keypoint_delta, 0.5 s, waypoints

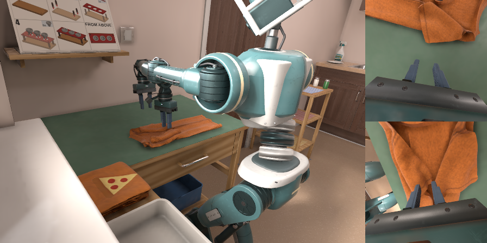R -44 465 1034, 10 99 -10, -71 15 69, 28. L -162 429 1178, 12 98 -17, -79 0 -61, 36. Base. Camera 516, 3 39 92, 100 -7 0

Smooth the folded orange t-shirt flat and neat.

R497529502501500500501500500 L500500500 B500500500
